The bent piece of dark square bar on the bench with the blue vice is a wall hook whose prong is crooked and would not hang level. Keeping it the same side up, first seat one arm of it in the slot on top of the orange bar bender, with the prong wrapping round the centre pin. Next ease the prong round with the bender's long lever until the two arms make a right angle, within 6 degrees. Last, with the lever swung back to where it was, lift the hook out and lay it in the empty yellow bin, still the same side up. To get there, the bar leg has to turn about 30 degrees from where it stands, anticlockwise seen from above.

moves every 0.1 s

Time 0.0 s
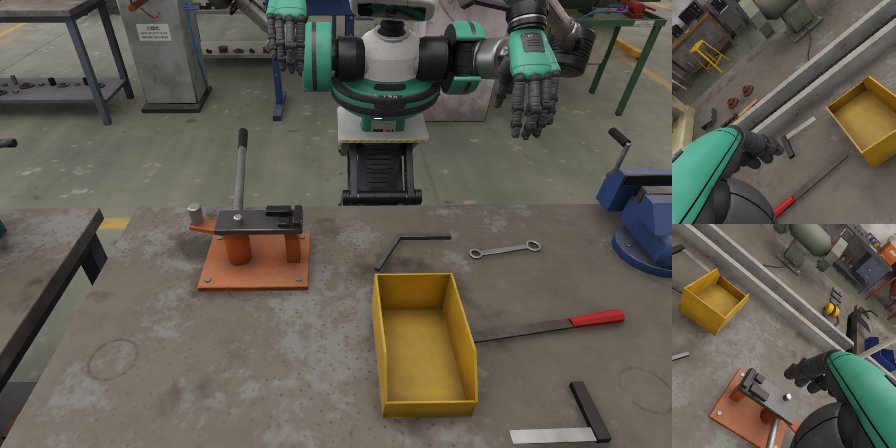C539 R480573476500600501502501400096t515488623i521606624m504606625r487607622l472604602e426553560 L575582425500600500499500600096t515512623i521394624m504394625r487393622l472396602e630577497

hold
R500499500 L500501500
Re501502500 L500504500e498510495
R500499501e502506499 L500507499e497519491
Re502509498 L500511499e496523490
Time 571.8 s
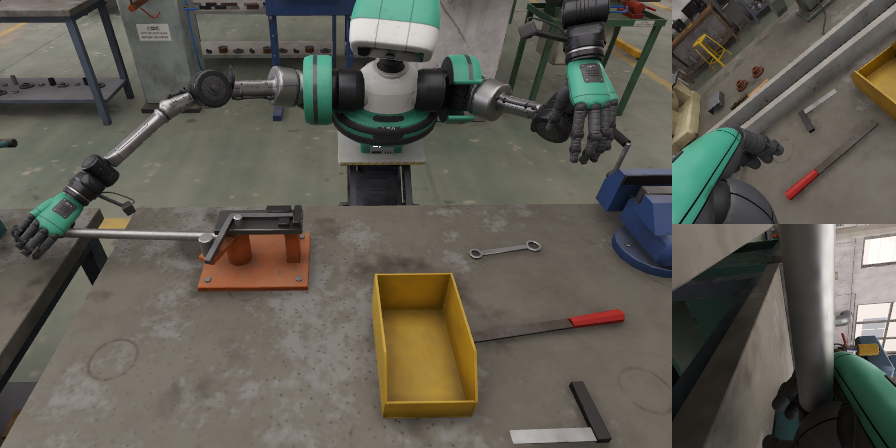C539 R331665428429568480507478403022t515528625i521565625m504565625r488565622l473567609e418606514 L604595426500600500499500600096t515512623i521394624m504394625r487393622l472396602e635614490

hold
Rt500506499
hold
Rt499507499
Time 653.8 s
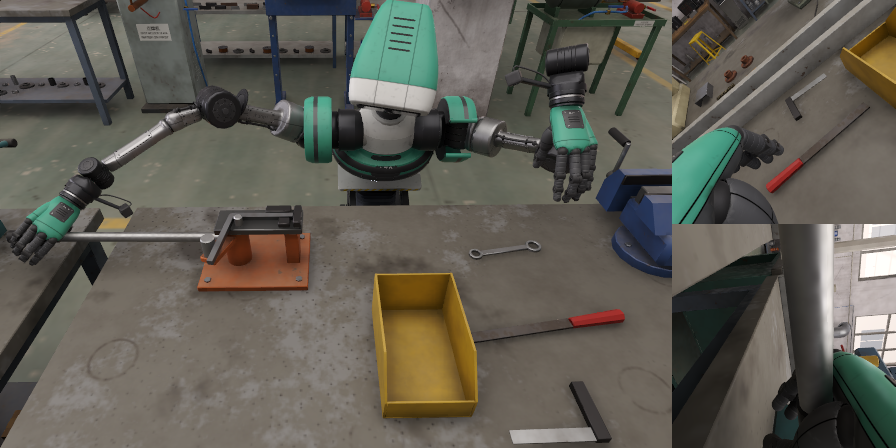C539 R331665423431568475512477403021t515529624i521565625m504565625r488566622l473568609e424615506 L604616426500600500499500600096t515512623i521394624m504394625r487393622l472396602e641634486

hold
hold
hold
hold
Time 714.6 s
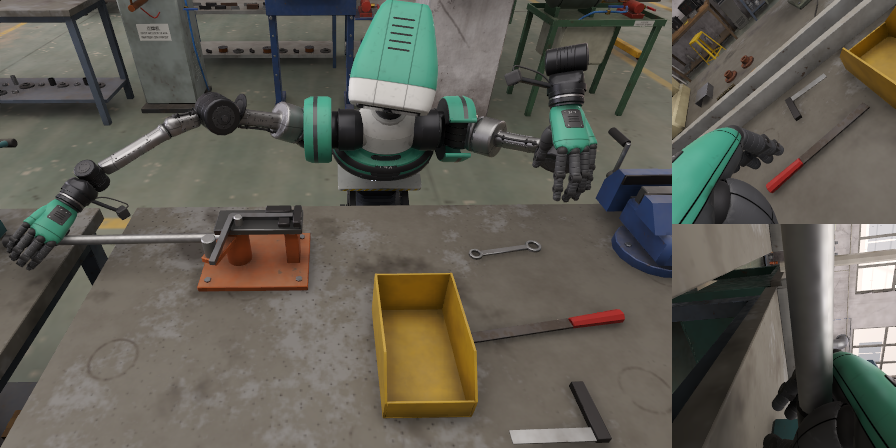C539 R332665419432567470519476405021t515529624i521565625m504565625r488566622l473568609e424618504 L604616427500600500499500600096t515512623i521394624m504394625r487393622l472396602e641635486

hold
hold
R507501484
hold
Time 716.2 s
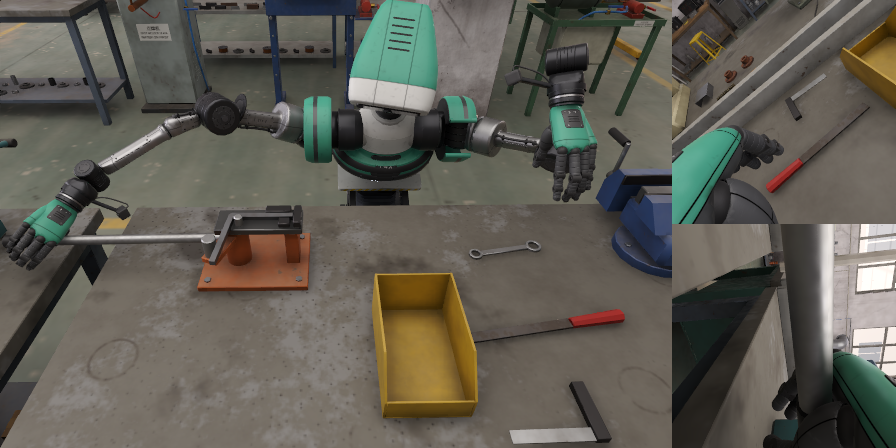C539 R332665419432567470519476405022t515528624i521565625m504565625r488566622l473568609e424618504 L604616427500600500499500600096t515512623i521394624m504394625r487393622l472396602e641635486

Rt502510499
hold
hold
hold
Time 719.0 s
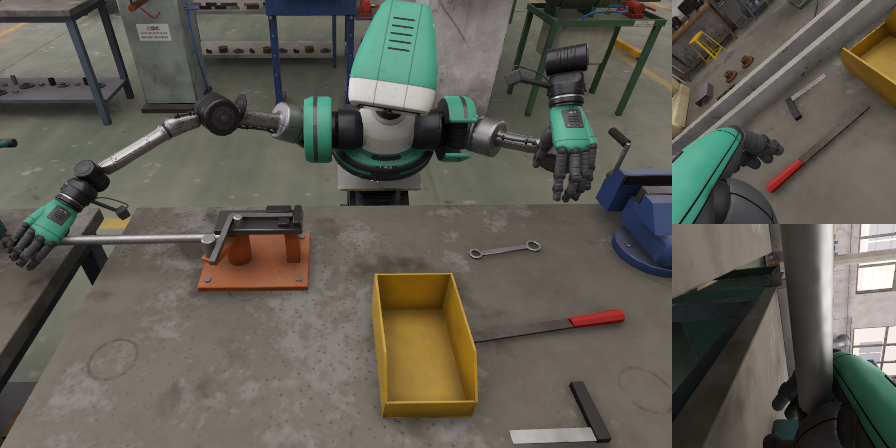C539 R332665419432567470518476405021t515528625i521565625m504565625r488566622l473568609e424618503 L604616427500600500499500600096t515512623i521394624m504394625r487393622l472396602e641635486

hold
hold
hold
R507501484505506500500t502510499
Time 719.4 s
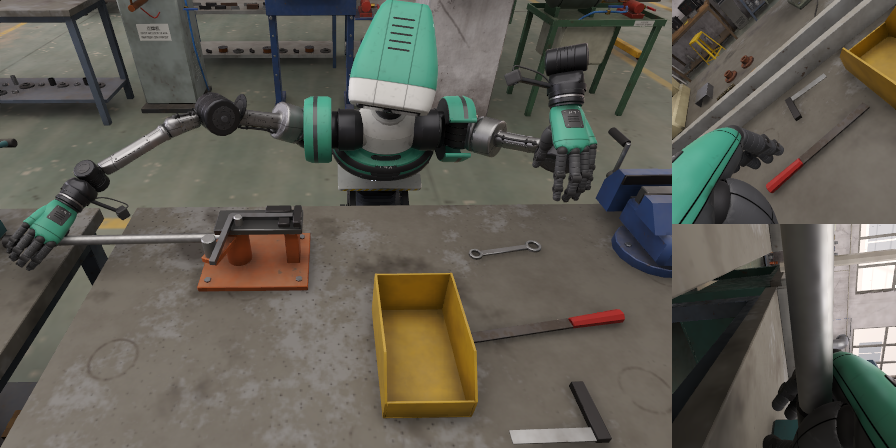C539 R332665419432567470519476405022t515528625i521565625m504565625r488566622l473568609e424618503 L604616427500600500499500600096t515512623i521394624m504394625r487393622l472396602e641635486

hold
hold
hold
hold
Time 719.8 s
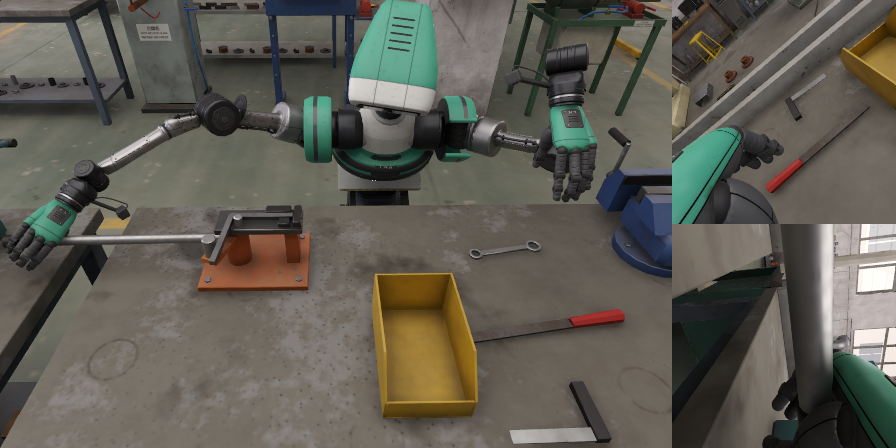C539 R332665419432567470519476405022t515528625i521565625m504565625r488566622l473568609e424619503 L604616427500600500499500600096t515512623i521394624m504394625r487393622l472396602e641635486

hold
Rt502511498
hold
hold
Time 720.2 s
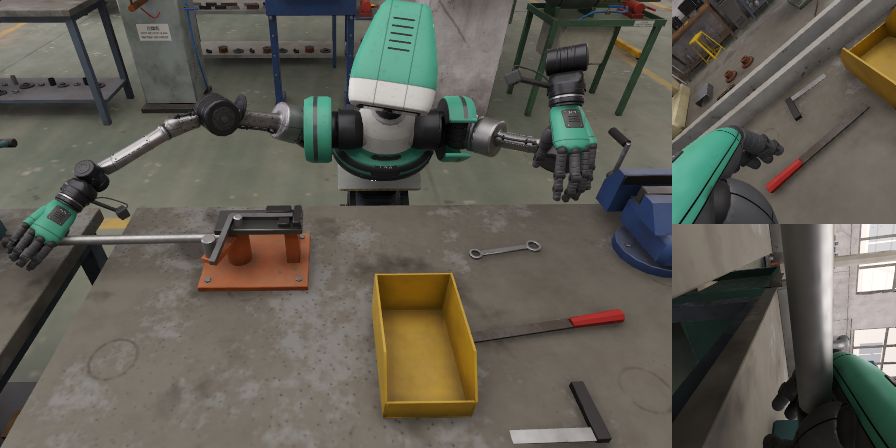C539 R332665419432567470519476405021t515529624i521565625m504565625r488566622l473568609e424619503 L604616427500600500499500600096t515512623i521394624m504394625r487393622l472396602e641635486

hold
hold
hold
hold
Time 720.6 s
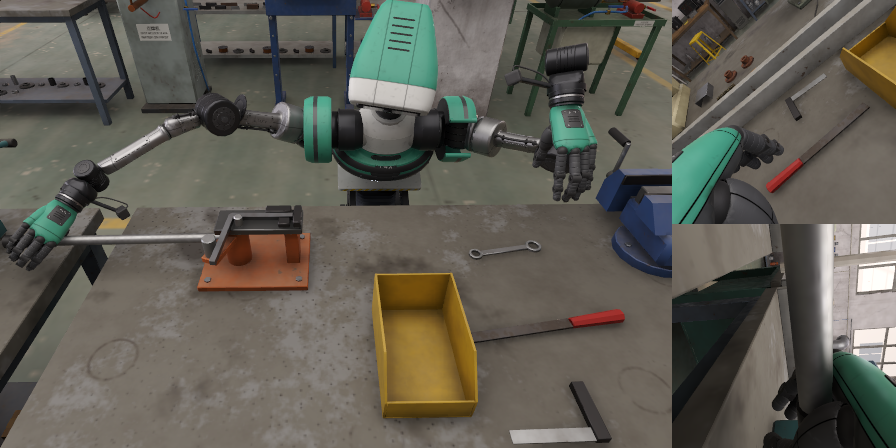C539 R332665419432567470519476405020t515530624i521565625m504565625r488566622l473568609e424619503 L604616427500600500499500600096t515512623i521394624m504394625r487393622l472396602e641635486

hold
R507500484t501508499
R507500484504506500500
hold
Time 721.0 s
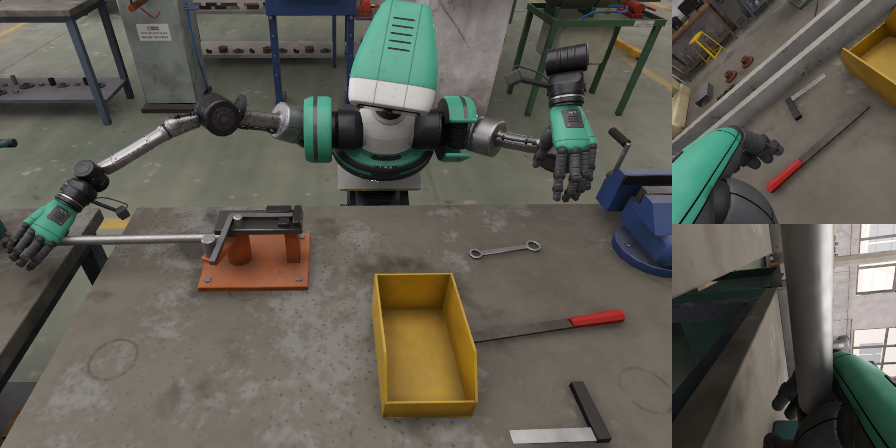C539 R332665419432567469519476405020t515530624i521565625m504565625r488566622l473568609e424619503 L604616427500600500499500600096t515512623i521394624m504394625r487393622l472396602e641635486

hold
Rt501508500
hold
hold
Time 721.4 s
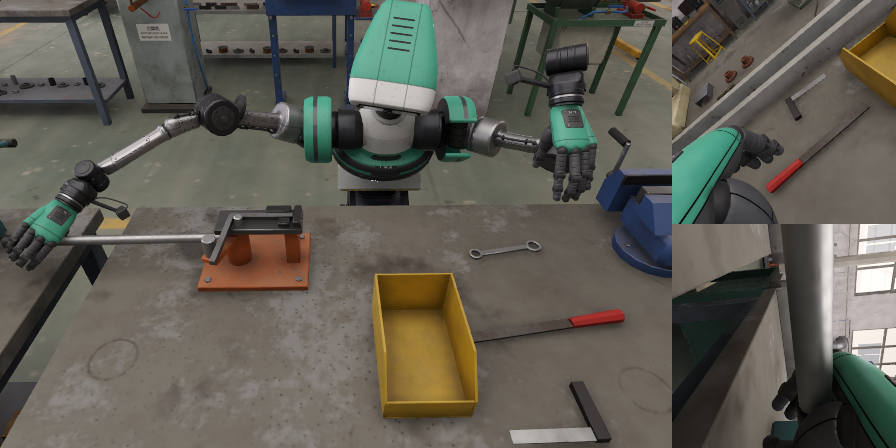C539 R332665419432566469519475405023t515527625i521565625m504565625r488566622l473568609e423619504 L604616427500600500499500600096t515512623i521394624m504394625r487393622l472396602e641635486

Rt502510499
Rt502511498
hold
Rt502511498
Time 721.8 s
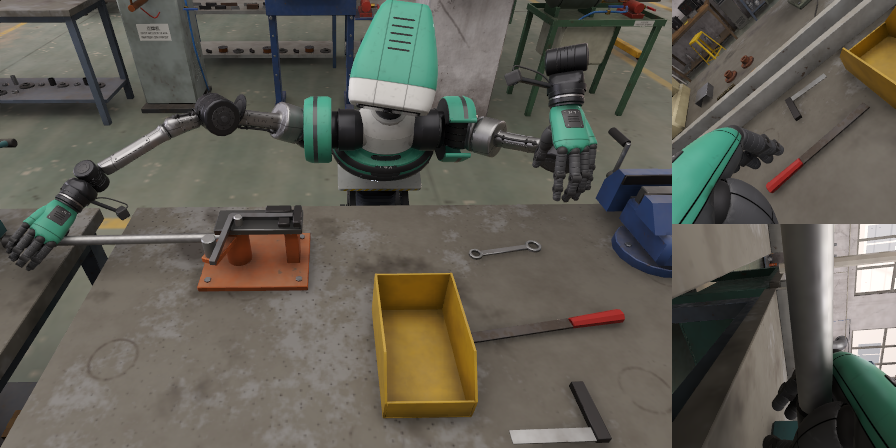C539 R332665419432566469519475405021t515528625i521565625m504565625r488566622l473568609e423619504 L604616427500600500499500600096t515512623i521394624m504394625r487393622l472396602e641635486

hold
hold
hold
R507501484505506500500
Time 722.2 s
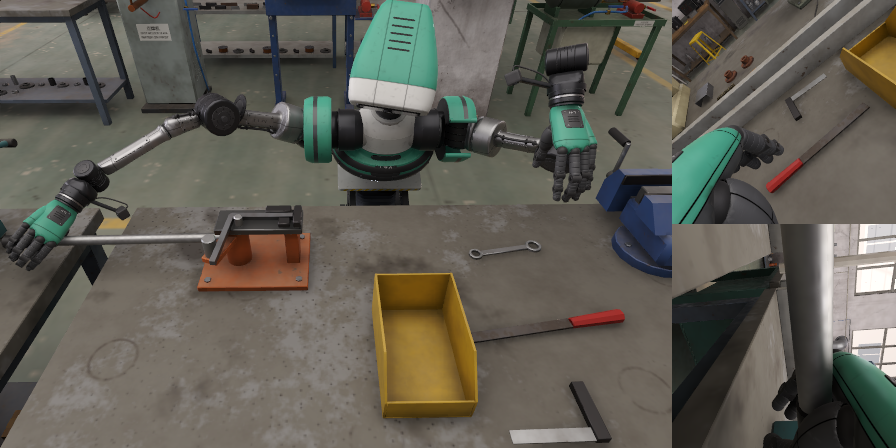C539 R332665419432566469519475405020t515529624i521565625m504565625r488566622l473568609e423619504 L604616427500600500499500600096t515512623i521394624m504394625r487393622l472396602e641635486

hold
hold
hold
hold
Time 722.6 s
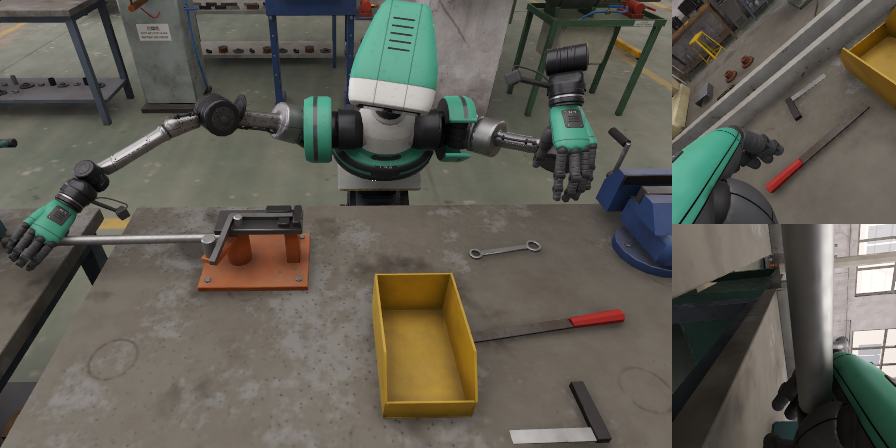C539 R332665419432566469520476405020t515529624i521565625m504565625r488566622l473568609e423619503 L604616427500600500499500600096t515512623i521394624m504394625r487393622l472396602e641635486

hold
Rt502508499
hold
hold
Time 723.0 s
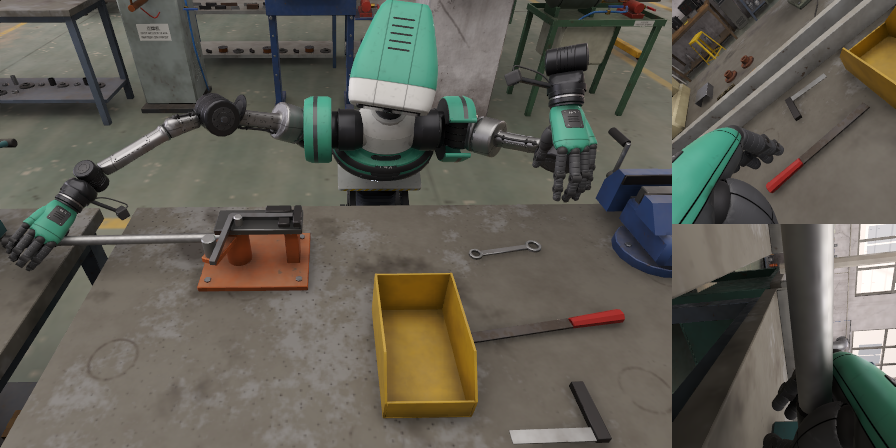C539 R332665419432566469520476405021t515529624i521565625m504565625r488566622l473568609e423619503 L604616427500600500499500600096t515512623i521394624m504394625r487393622l472396602e641635486

hold
hold
Rt501508500
hold
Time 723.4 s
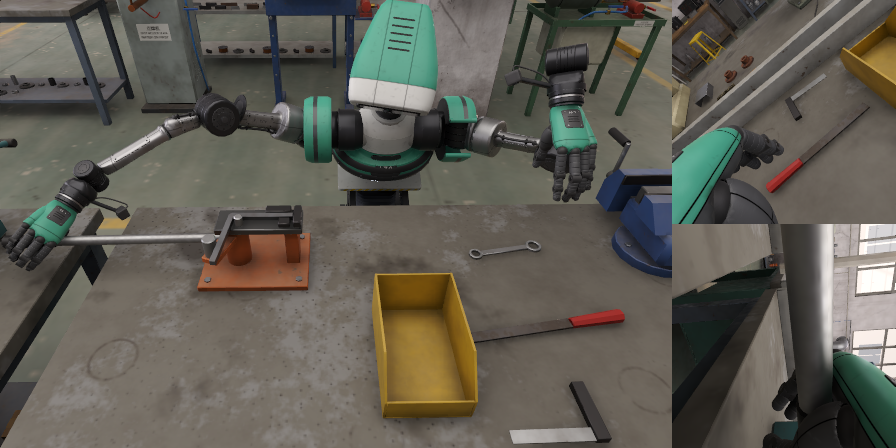C539 R332665419432567469520476405021t515528624i521565625m504565625r488566622l473568609e423619503 L604616427500600500499500600096t515512623i521394624m504394625r487393622l472396602e641635486

hold
Rt502511499
hold
Rt502512498
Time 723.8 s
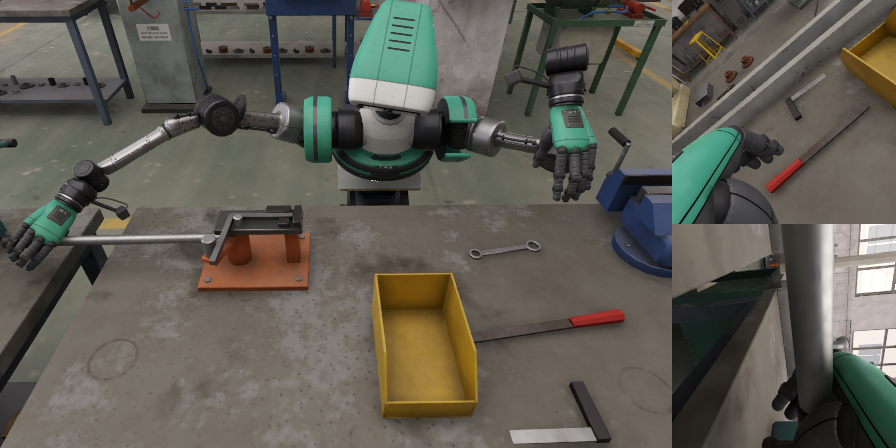C539 R332665419432566469520476405023t515527625i521565625m504565625r488566622l473568609e423619503 L604616427500600500499500600096t515512623i521394624m504394625r487393622l472396602e641635486

hold
hold
hold
hold
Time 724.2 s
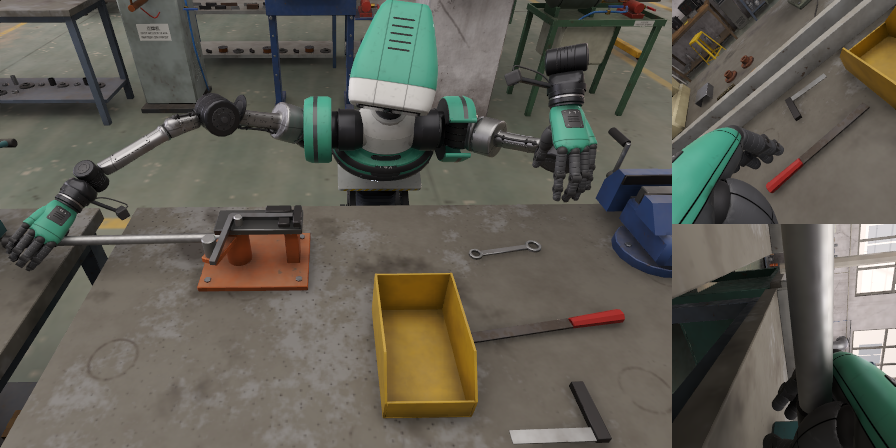C539 R332665419432567469519476405021t515529625i521565625m504565625r488566622l473568609e423619503 L604616427500600500499500600096t515512623i521394624m504394625r487393622l472396602e641635486

hold
hold
hold
hold
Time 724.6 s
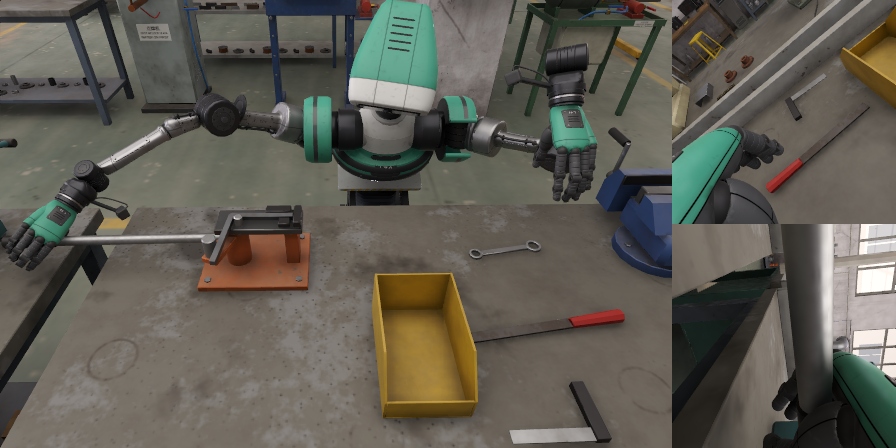C539 R332665419432567469519476405021t515529624i521565625m504565625r488566622l473568609e423619503 L604616427500600500499500600096t515512623i521394624m504394625r487393622l472396602e641635486

hold
hold
hold
hold
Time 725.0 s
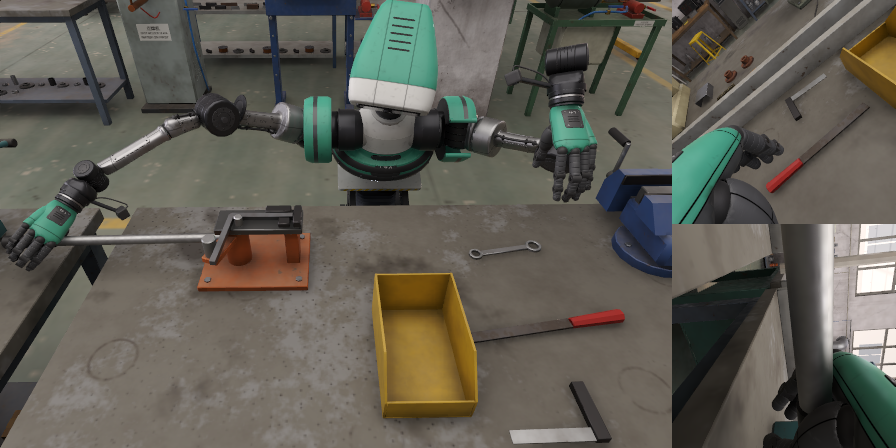C539 R332665419432567469519476405021t515529624i521565625m504565625r488566622l473568609e424619503 L604616427500600500499500600096t515512623i521394624m504394625r487393622l472396602e641635486

hold
Rt501509499
hold
hold
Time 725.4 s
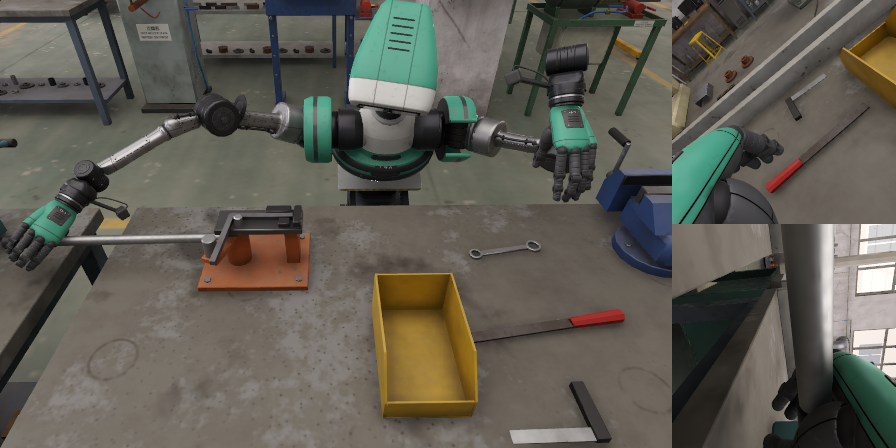C539 R332665419432567469519476405021t515529625i521565625m504565625r488566622l473568609e424619503 L604616427500600500499500600096t515512623i521394624m504394625r487393622l472396602e641635486

R513501476506508499500
R519502469507510499500t502509498
R501503494501500500500r500499500 Le505495506
R500504495
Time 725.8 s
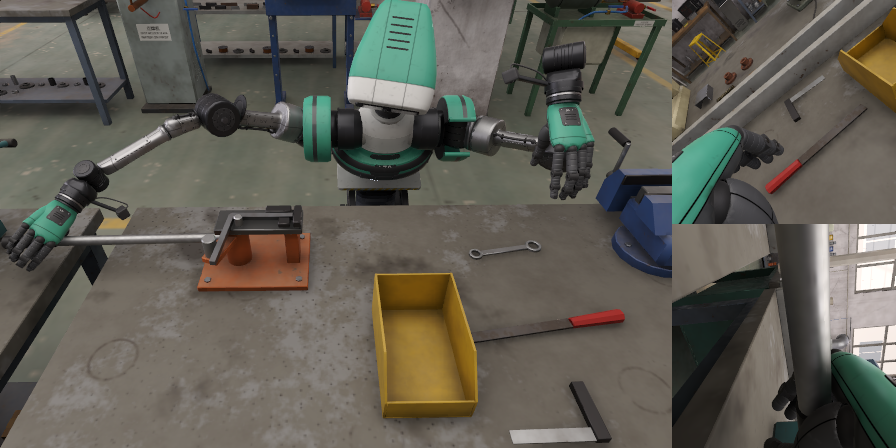C539 R332665418434567465522472407020t515530624i521565625m504565625r488566622l473568609e422620505 L603616427500600499499501600096t515512623i521394624m504394625r487393622l472396602e642634487

R501505494t503508499 L504504494
R505501491t502505500 L500500498
R503501492t502505500 L497501497
R503501493 L498503496e497504496
